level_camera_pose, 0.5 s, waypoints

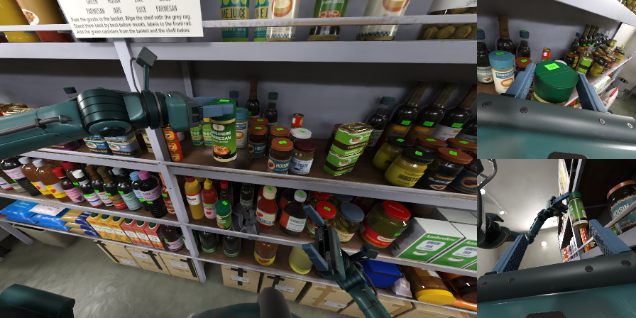R 171 357 221, -62 -75 24, 34 1 94, 100. L -45 110 375, 81 10 57, 57 -1 -82, 65. Base. Head 10 35. Camera 1440, 0 57 82, 100 0 0
R543589305438425524534501594100 L489527344581510557557499418065 B500500500 E500500

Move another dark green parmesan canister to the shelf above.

L494521319593510536536499407056
